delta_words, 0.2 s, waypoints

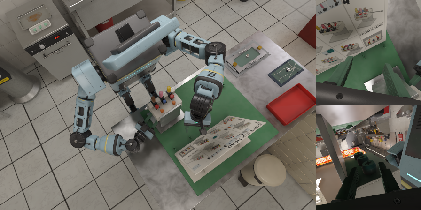R -81 1057 355, 59 0 81, -81 0 59, 40. L 120 908 233, -3 96 -27, -99 0 10, 60. Base. Camera 1180, -6 93 38, 100 6 0

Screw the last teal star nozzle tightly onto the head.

R left 18 up 7 near 24 tipaway 0 L right 0 B500500500
